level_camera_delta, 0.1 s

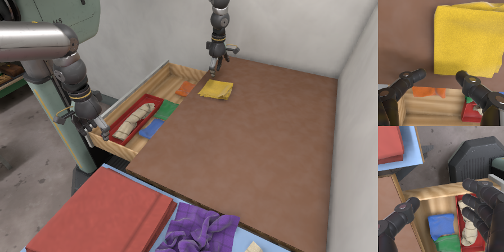R -315 529 517, -1 100 0, -85 -1 53, 60, tips 0 -39 145, 23 38 147, 0 38 147, -23 38 146. L 118 558 943, 0 100 1, -46 0 -89, 41, tips 0 30 145, 23 -102 130, 0 -29 147, -23 -103 129. Base. Camera 1429, -1 70 71, 100 2 0

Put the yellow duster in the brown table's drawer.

R500500500500500500501t500500500i500500500m500500500r500500500 L523513497500500499501t500500500i500499499m500500500r500501501 B500500500
